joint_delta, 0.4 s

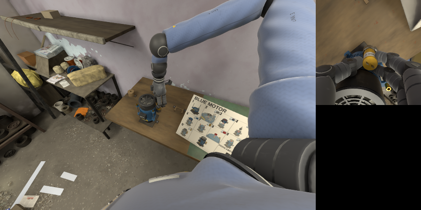R joints 116 42 -120 130 -69 9 -8, 580 -197 177, -2 2 -100, -100 -4 2, 19, tips 0 -21 176, 15 22 177, -15 20 178. Torso joints 749. Base. Head -20 49. Camera 130 -33 711, 61 -22 -76, -34 -94 0

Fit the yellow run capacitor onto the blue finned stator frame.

R495496490499510489499485t500510497i500493498m500491497 E500500
